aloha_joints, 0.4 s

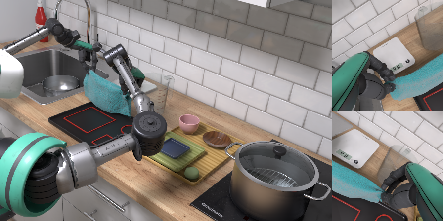R joints 110 36 -76 88 63 -82 66, 653 -112 133, 10 16 -98, 98 -21 6, 2, tips 15 38 125, 23 55 125, 5 55 126, -10 43 56, -22 42 51. L joints 105 25 -64 61 77 -72 19, 710 89 144, 0 -21 -98, -95 31 -7, 1, tips 16 -36 125, 25 -51 126, 9 -53 126, -10 -43 56, -22 -42 51. Torso joints 170. Base. Camera -488 -756 779, 81 34 -48, 43 -90 8
[1.838, 0.433, -1.122, 1.059, 1.339, -1.257, 0.334, 0.01, 0.016, -0.036, 0.125, 0.025, -0.051, 0.126, 0.009, -0.053, 0.126, -0.010, -0.043, 0.056, -0.022, -0.042, 0.051, 1.923, 0.629, -1.329, 1.544, 1.099, -1.434, 1.152, 0.02, 0.015, 0.038, 0.125, 0.023, 0.055, 0.125, 0.005, 0.055, 0.126, -0.010, 0.043, 0.056, -0.022, 0.042, 0.051, 0.170, 0.000, 0.000, 0.000]

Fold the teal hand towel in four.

[1.707, 0.709, -1.162, 1.534, 1.229, -1.089, 0.545, 0.00, 0.018, -0.059, 0.115, 0.021, -0.040, 0.121, 0.006, -0.041, 0.120, -0.010, -0.043, 0.056, -0.021, -0.042, 0.050, 1.862, 0.744, -1.384, 1.881, 0.897, -1.429, 1.371, 0.00, 0.017, 0.062, 0.115, 0.021, 0.045, 0.121, 0.005, 0.043, 0.120, -0.011, 0.043, 0.056, -0.021, 0.041, 0.052, 0.168, 0.000, 0.000, 0.000]
